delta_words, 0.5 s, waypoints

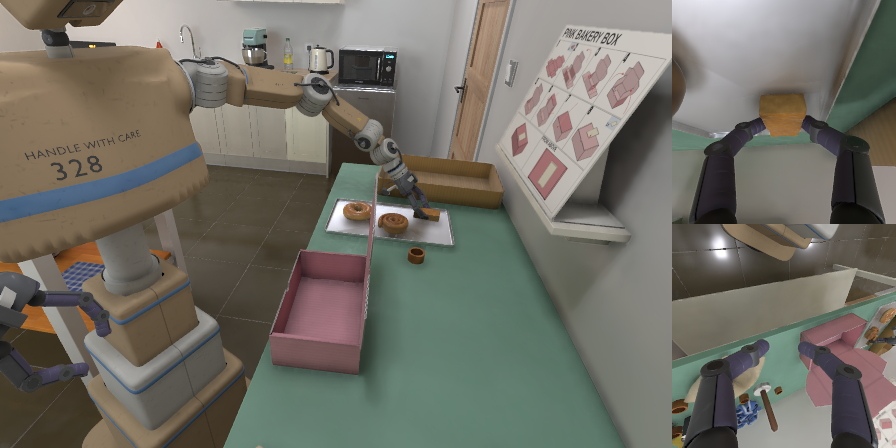R -310 383 310, 39 86 34, 21 -44 87, 33, tips 0 -26 146, 0 24 146. L 303 550 995, 62 75 -21, 33 0 95, 37, tips 0 27 146, 0 -27 146. Base. Camera 573, 1 52 86, 100 -2 0

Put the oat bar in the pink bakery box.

R right 0 tipaway 0 open 1t500501500i500500500 L left 31 up 72 near 4 ccw 1 tipleft 2 close 15t500492498i500512497 B500500500
